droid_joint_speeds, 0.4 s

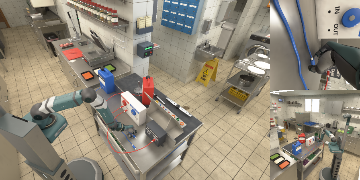R joints 61 67 99 -39 -53, 344 -550 13, -21 -61 -76, 93 -36 3, 17, tips 14 25 124, 15 69 125, 6 43 74. Torso joints 812. Base. Camera -339 -802 1138, 72 26 -64, 34 -94 1

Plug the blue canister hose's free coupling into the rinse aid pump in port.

[0.00, 0.00, 0.00, 0.00, 0.00, 0.90, 0.001, 0.012, -0.001, 0.000, -0.018, 0.001, 0.000, 0.000, 0.000, 0.000, 0.000, 0.000, 0.000]
